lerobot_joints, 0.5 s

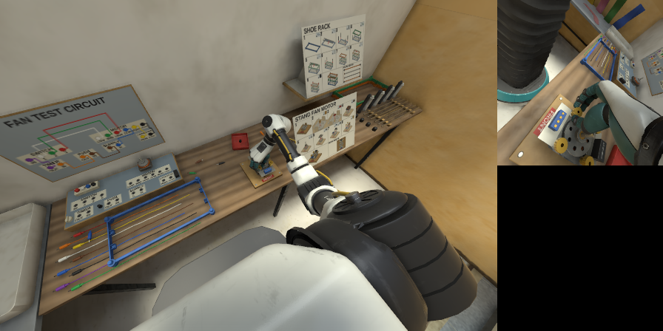R joints 21 26 83 63 -107 -89, 422 -303 898, 0 0 -100, -11 99 0, 13, tips 16 32 124, 23 61 125, 6 61 125, -10 43 56, -22 42 51. Torso joints 459. Base. Head -29 55. Camera 54 -37 1553, 50 -28 -82, -49 -87 0
{"j1.pos": 20.6, "j2.pos": 25.6, "j3.pos": 82.8, "j4.pos": 62.6, "j5.pos": -107.0, "j6.pos": -89.2, "grip.pos": 14, "thumb_x.pos": 15.6, "thumb_y.pos": 32.4, "thumb_z.pos": 123.7, "index_x.pos": 23.5, "index_y.pos": 60.5, "index_z.pos": 124.8, "middle_x.pos": 5.6, "middle_y.pos": 60.5, "middle_z.pos": 124.5, "ring_x.pos": -10.4, "ring_y.pos": 43.1, "ring_z.pos": 56.0, "little_x.pos": -21.9, "little_y.pos": 41.8, "little_z.pos": 50.8, "t1.pos": 458.6, "forward.pos": 0.0, "left.pos": 0.0, "turn_left.pos": 0.0, "pan.pos": -29.1, "tilt.pos": 54.9}

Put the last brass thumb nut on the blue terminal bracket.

{"j1.pos": 15.6, "j2.pos": 28.4, "j3.pos": 88.2, "j4.pos": 65.1, "j5.pos": -97.9, "j6.pos": -77.2, "grip.pos": 0, "thumb_x.pos": 15.6, "thumb_y.pos": 44.7, "thumb_z.pos": 119.6, "index_x.pos": 23.0, "index_y.pos": 54.9, "index_z.pos": 122.8, "middle_x.pos": 5.6, "middle_y.pos": 53.3, "middle_z.pos": 121.4, "ring_x.pos": -10.5, "ring_y.pos": 43.3, "ring_z.pos": 55.8, "little_x.pos": -21.8, "little_y.pos": 41.8, "little_z.pos": 51.6, "t1.pos": 458.6, "forward.pos": 0.0, "left.pos": -0.1, "turn_left.pos": 0.0, "pan.pos": -29.1, "tilt.pos": 54.9}
